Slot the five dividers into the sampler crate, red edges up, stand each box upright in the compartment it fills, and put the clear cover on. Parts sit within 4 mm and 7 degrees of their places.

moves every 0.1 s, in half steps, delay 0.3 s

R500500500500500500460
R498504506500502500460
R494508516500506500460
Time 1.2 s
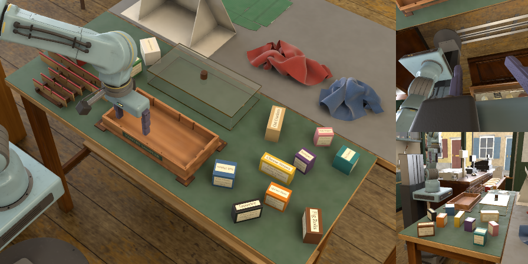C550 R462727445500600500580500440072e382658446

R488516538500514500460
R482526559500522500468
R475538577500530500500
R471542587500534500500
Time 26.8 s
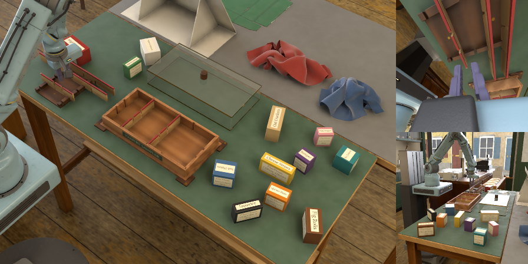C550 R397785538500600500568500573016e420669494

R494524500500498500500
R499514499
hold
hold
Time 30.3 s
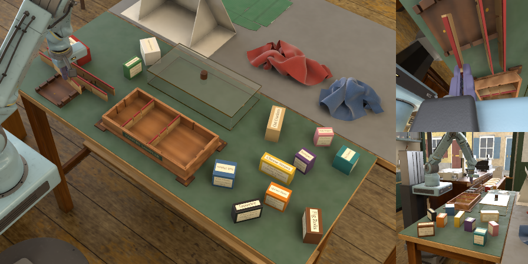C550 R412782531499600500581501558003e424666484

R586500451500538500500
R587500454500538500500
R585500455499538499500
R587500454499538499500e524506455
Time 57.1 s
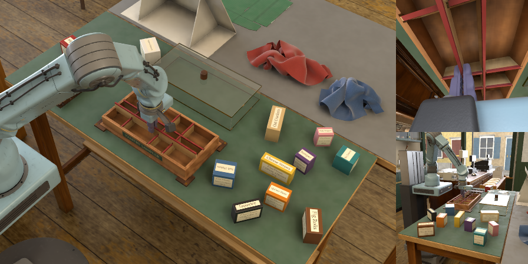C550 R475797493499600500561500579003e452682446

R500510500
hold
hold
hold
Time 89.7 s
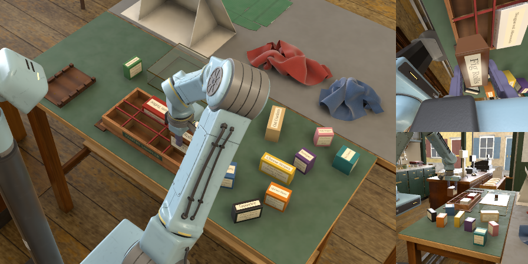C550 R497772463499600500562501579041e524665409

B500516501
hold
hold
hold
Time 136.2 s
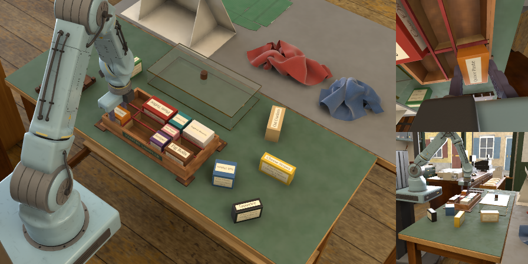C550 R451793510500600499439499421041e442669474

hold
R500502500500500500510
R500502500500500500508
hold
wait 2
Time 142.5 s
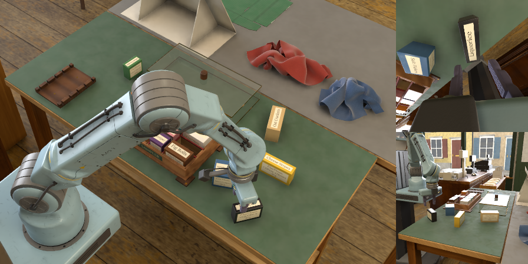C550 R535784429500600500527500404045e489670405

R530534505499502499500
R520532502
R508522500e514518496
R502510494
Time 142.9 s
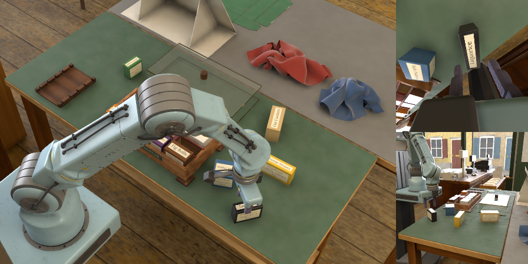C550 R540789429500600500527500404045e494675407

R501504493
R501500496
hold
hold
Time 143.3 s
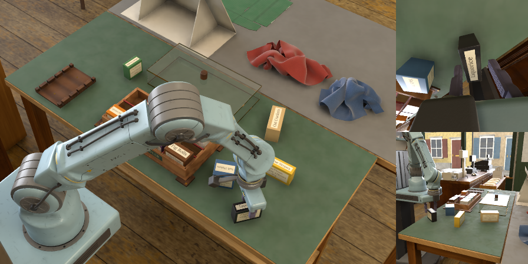C550 R542793429500600500526500404045e496678406

R500500500500500500460
R500500500500500500460
R500500500500500500460
R500500500500500500465
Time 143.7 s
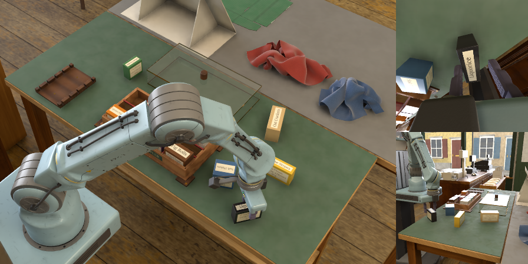C550 R542793429500600500526500404045e496678406

hold
hold
hold
hold
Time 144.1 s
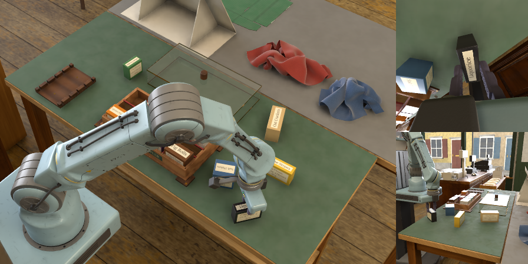C550 R542793428500600500526500404029e496678406

R499484501
R500466500
R499438499
R500418500
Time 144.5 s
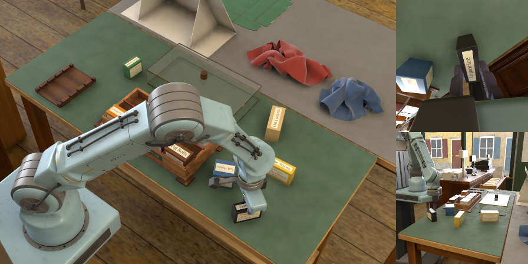C550 R542791429500600500526500404029e495677406

R492420509500506500500
R483436522500512500500
R470456546500522500500
R457476561500530500500
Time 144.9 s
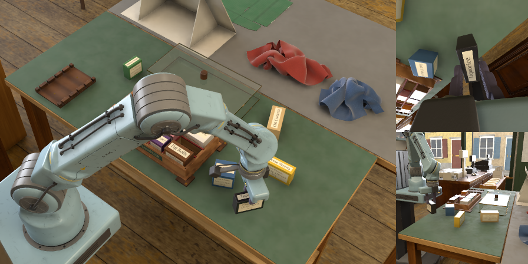C550 R541776429501600500525500403029e487669405

R450492568500534500500
R450500571500536500500
R449502572500536500500e481490545
R449502572501536501500
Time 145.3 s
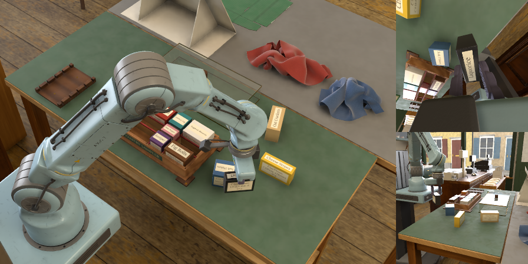C550 R532770443501600500501500400029e480663413

R450502571501536501500
R450502571500536500500
R449504570500536500500
R449502570500536500500
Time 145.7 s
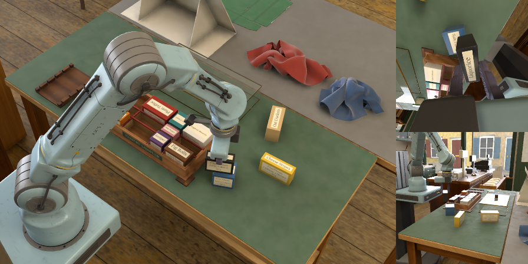C550 R522770457500600500476500403029e475660423

R451504567500534500500
R457506561500530500500
R465508549501524501500
R477510535501518501500
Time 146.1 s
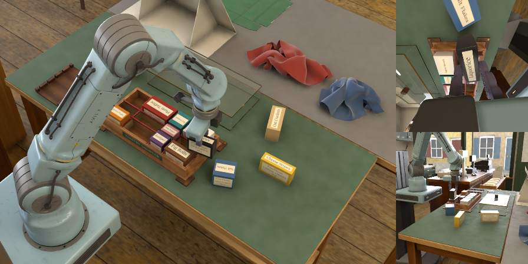C550 R511771472501600499451500413029e469660435

R486514522500510500500
R494516510500504500500
R497510503500502500500
hold
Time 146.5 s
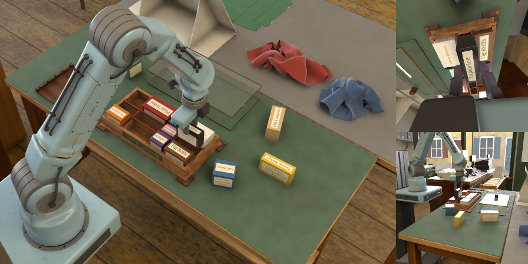C550 R505773480500600500439500420029e467661441

hold
hold
hold
hold
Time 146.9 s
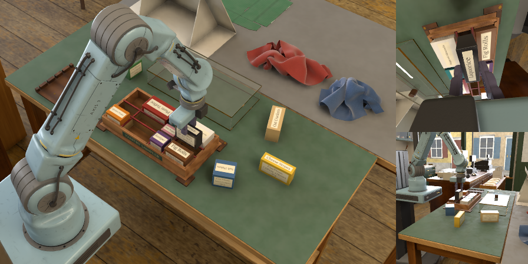C550 R505775481500600500439500421029e468661442

R500512500
R499524501501500499500
R499530501
R500530500
R500534500
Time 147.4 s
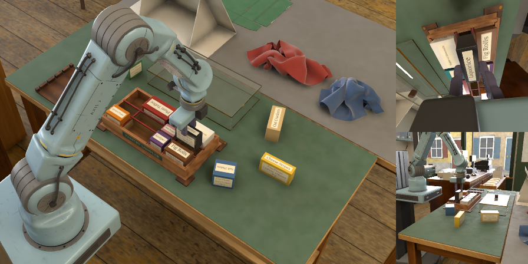C550 R505778481501600500439501421029e469662443

R500536500
R500534500
R500526500
R500514500
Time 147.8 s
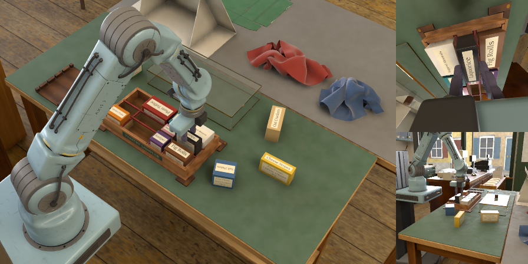C550 R505785481501600500439501421029e472666447

hold
hold
hold
hold
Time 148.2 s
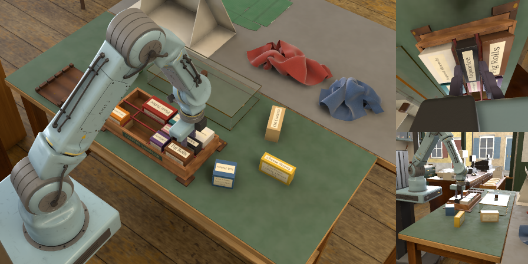C550 R505788481501600500439501421029e474668448

R500500500501500499510
R500500500501500499509
hold
hold
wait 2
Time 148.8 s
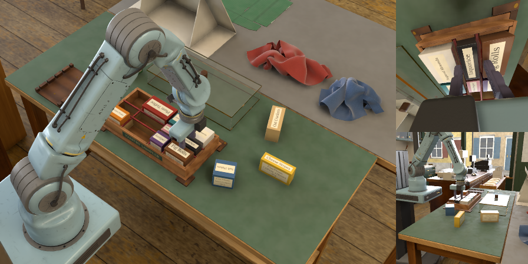C550 R505788481502600501439502421038e474668448

R505498497499496501532
R514498491499490501500e516502479
R527496479501482501500e524502467
R538492469501476501500e525502463
R545490465500472500500e527504460
R552490463499468499500
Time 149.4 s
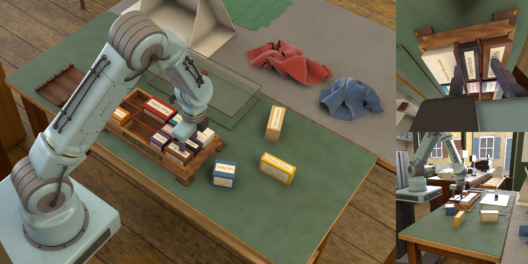C550 R508788478501600501445501417062e476668445

R550492462499468501500
R546492466499470501500
R539492471500474500500
R531494477500480500500
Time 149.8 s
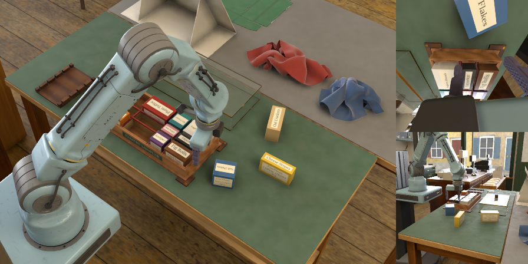C550 R518786471500600501465501406070e482669436

R519496485500488500500
R514498491500492500500
hold
R501500499
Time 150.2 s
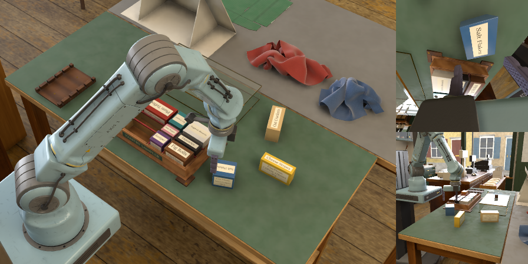C550 R525784465500600501481500402070e486670430

hold
hold
hold
R511510497499502499500
R522524493
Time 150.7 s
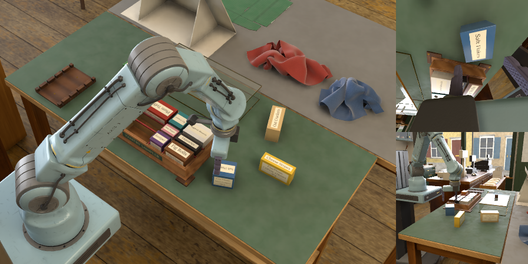C550 R526784465500600500482500402070e486671430

R524536492
R515542492500502500500
R507538495
R503530497500500500460
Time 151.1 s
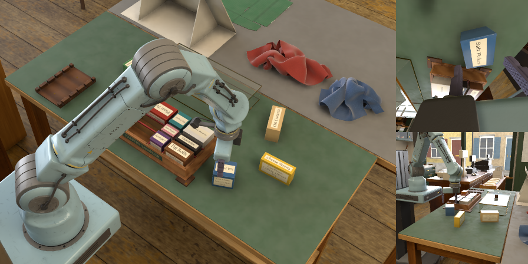C550 R529789464500600500481500402070e489674430

R500514497500500500460
R498504496500500500460
R500500497500500500460
R500500497500500500490
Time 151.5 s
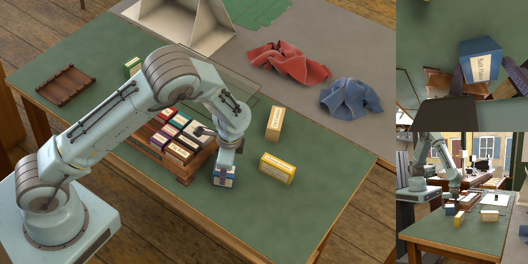C550 R530795463500600500480500402057e493678432

R500500500500500500490
R500500500499500499490
hold
hold
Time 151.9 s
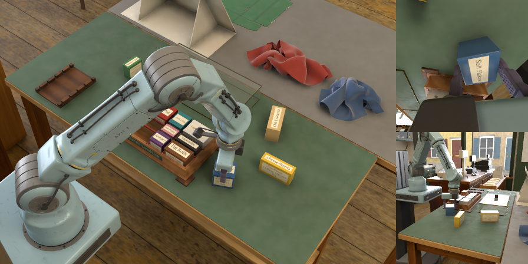C550 R530795462500600500480500402055e493678431

hold
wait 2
R500484500
R500464500
R500436500e473466476
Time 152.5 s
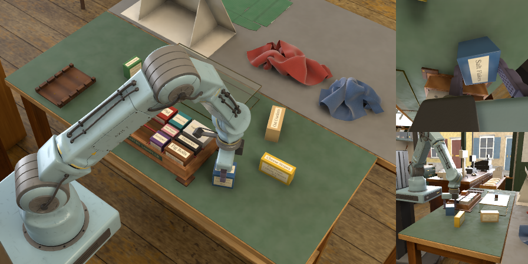C550 R530795462500600499481499402054e492678432

R497416503e463456472
R485416514500502500500
R472432531500506500500
R452456554500510500500
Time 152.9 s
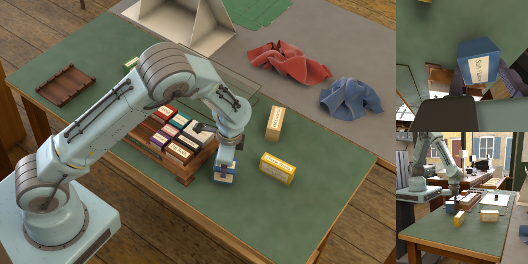C550 R530785462501600499480499402054e487671428

R437482567500514500500
R428496578500514500500
R427500579500514500500
R429502576500516500500
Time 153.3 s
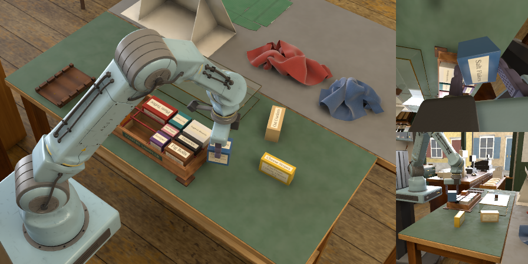C550 R522773471501600499475500403054e477664433

R429502576500516500500e473500548
R428502578500514500500
R427502577500514500500
R427502579501514501500
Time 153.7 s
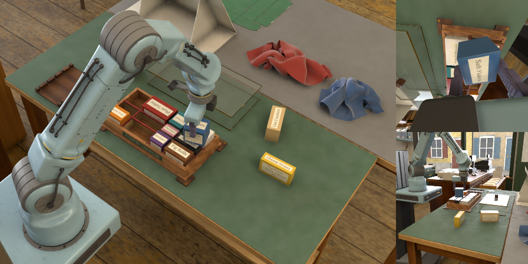C550 R506773488501600499464500407054e470663444

R428504578501516501500
R431504575500516500500
R428502578500514500500
R429502576500514500500e469516547
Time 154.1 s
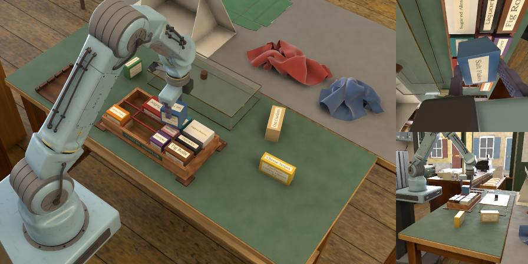C550 R489774507501600499452500412054e463664455

R433504572500514500500
R443508561500512500500
R453510549501508501500
R475514528501504501500
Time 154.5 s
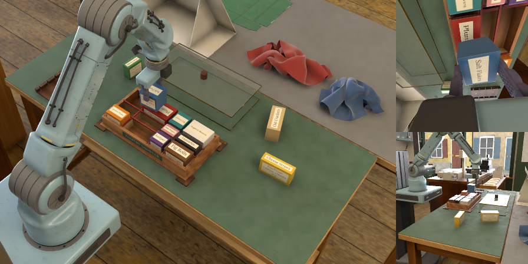C550 R474774523501600499442500418054e455668466

R489516512500502500500
R496512504
hold
hold
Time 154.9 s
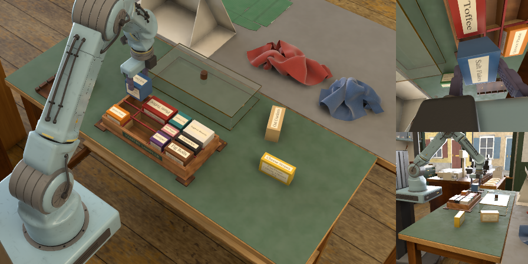C550 R467777530500600499439500421054e452671472

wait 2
R500508497
R500518497501502501500
R500526500
R500528500
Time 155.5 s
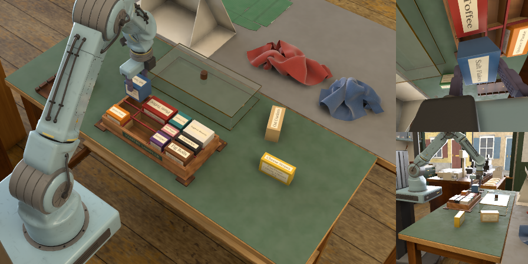C550 R467779530501600499439500421054e452672473

R500530500
R500530500
R500534500
R500536500
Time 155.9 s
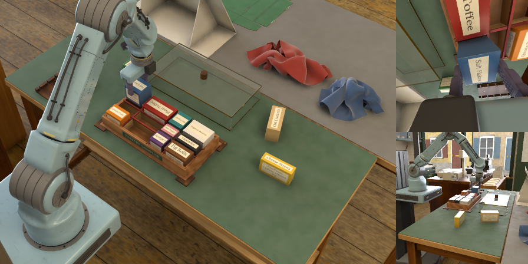C550 R467785530500600500438500421054e453675475

R500530500
R500522500
R500510500
R500502500
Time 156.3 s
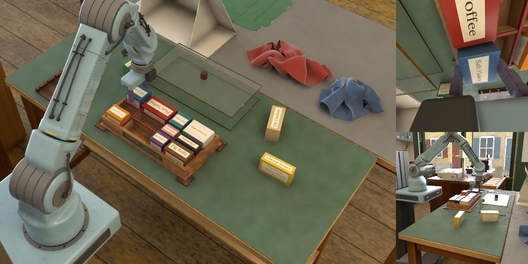C550 R467791530500600500438500421054e454679479

hold
hold
hold
R500500500500500500510
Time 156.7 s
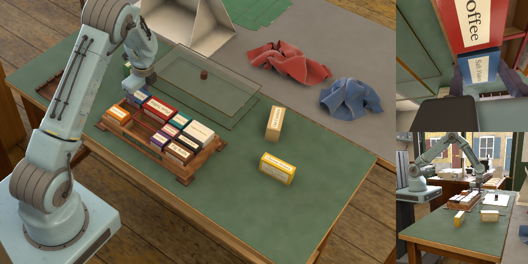C550 R467793530500600500438500421054e454679479

R500500500500500500508
hold
hold
hold
hold
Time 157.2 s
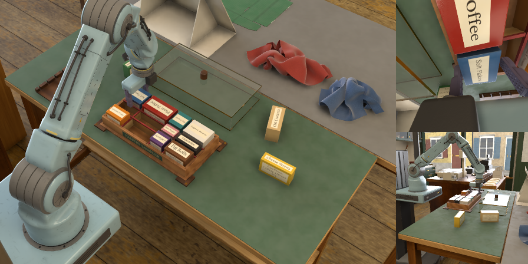C550 R467793530500600500438500421063e454679479

R501488501
R503474503
R502460510e501484484
R497456521500502500500
R493468550500504500500
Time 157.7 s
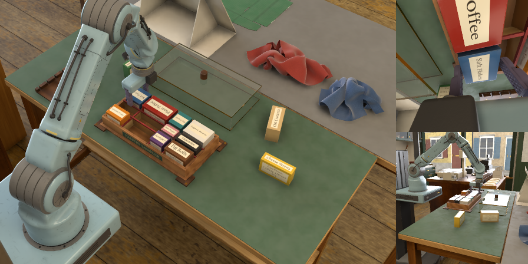C550 R467790531500600500438500421063e454678478

R486482579500506500509
R484496593500508500500
R484500596501508499500
R487502593501506499500
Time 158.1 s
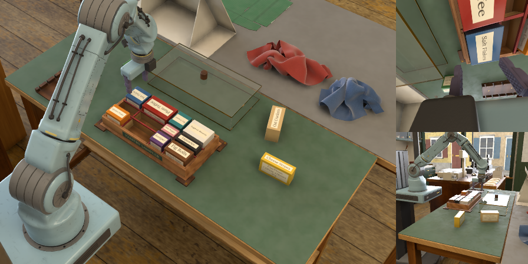C550 R465784541500600500436500423063e452679480

R486502592500506500500
R488504577500506500500
R490502563503504500500
R494502543503502500500
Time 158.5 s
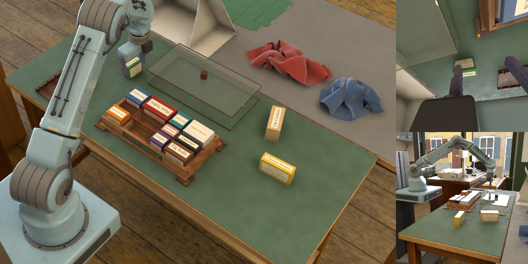C550 R462784564500600499432500427072e448692492

R496500526
R499500510
R500500503
hold
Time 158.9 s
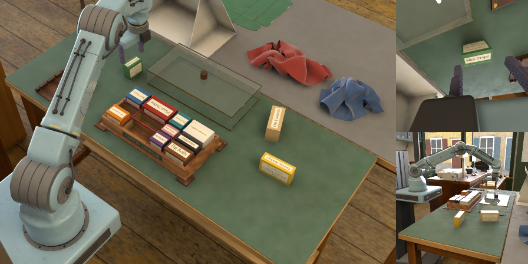C550 R460784572500600500431500428072e445701497

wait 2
R499514501
R498528506499496499500
R496540504
R496542502500498500500
